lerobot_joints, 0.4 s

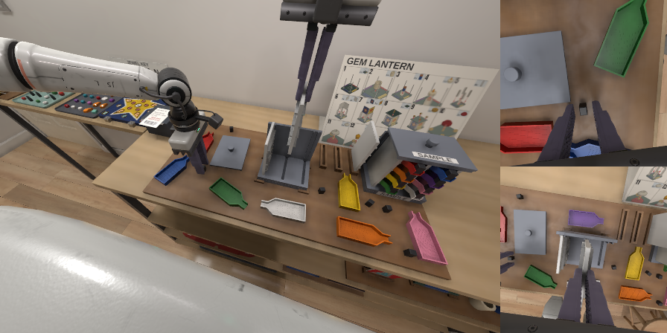R joints 127 -4 -112 52 -47 96 49, 501 19 1086, 0 0 -100, 3 -100 0, 7. L joints 114 55 -125 112 -83 71 -31, 424 279 837, 0 0 -100, -99 -15 0, 30. Torso joints 299. Base. Camera 142 23 1262, 60 19 -78, 31 -95 0
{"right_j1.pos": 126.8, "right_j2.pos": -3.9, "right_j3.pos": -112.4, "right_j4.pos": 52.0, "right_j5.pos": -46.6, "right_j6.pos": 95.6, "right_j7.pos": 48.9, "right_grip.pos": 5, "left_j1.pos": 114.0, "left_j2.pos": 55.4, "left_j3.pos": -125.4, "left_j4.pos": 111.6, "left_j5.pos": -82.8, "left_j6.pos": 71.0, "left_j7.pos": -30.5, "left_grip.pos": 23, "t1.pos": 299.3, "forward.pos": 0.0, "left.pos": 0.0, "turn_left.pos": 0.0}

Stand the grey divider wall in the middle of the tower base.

{"right_j1.pos": 124.6, "right_j2.pos": -2.1, "right_j3.pos": -115.3, "right_j4.pos": 59.8, "right_j5.pos": -47.3, "right_j6.pos": 88.0, "right_j7.pos": 51.4, "right_grip.pos": 0, "left_j1.pos": 114.2, "left_j2.pos": 55.5, "left_j3.pos": -125.4, "left_j4.pos": 111.7, "left_j5.pos": -82.7, "left_j6.pos": 71.1, "left_j7.pos": -30.5, "left_grip.pos": 23, "t1.pos": 298.7, "forward.pos": 0.0, "left.pos": 0.0, "turn_left.pos": 0.0}
